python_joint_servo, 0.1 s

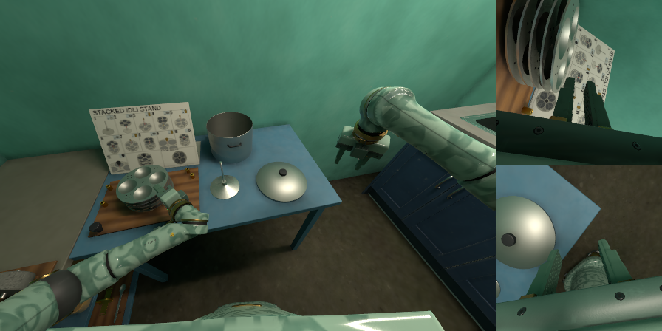R joints 64 54 -52 105 112 -130 -62, 486 -333 243, 14 -11 -98, -51 -86 2, 50. L joints 28 31 -63 100 3 -134 57, 474 300 137, 66 74 -12, 8 9 99, 14. Torso joints 387. Base. Head -2 47. Camera 129 -3 624, 68 -2 -73, -3 -100 0
right.servo_j([1.114, 0.942, -0.913, 1.830, 1.962, -2.275, -1.084])
right.gripper.move(0.050)
left.servo_j([0.486, 0.533, -1.097, 1.748, 0.048, -2.339, 0.999])
left.gripper.move(0.014)
torso.move(0.387)
base.move(0.000, 0.000, 0.000)
head.move(-0.034, 0.821)

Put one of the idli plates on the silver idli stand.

left.servo_j([0.486, 0.530, -1.108, 1.727, 0.034, -2.329, 1.012])
